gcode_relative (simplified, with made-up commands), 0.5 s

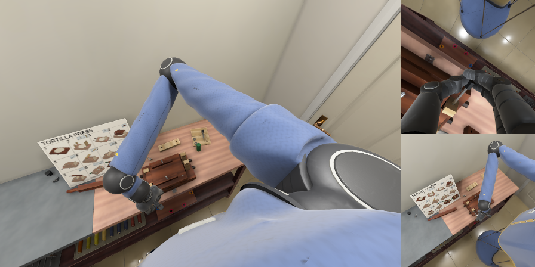R 405 73 937, 11 0 -99, -43 90 -5, 0, tips 0 -9 175, 15 -1 172, -15 20 180. Base. Head -30 49. Camera 123 -41 1702, 57 -33 -75, -50 -87 0

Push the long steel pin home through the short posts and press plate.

G91 G1 X11.6 Y-1.6 Z-0.3 A-0.8 B-0.1 C-0.1 S0.0
M100 (thumb) 0.0 -1.7 1.3
M100 (middle) 0.0 -1.1 0.0
